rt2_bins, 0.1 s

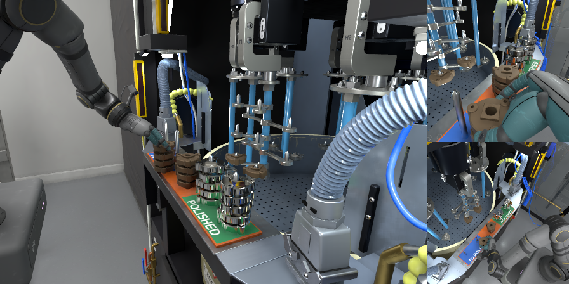R 461 130 949, 67 10 -73, 14 -99 0, 30, tips 12 9 105, 12 68 105, 6 36 55. Base. Camera 283 -549 1163, 41 86 -29, 90 -43 1

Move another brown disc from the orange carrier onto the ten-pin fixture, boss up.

0 128 128 134 128 128 128 205 128 128 128 128 128 128 128 129 127 128 128 128
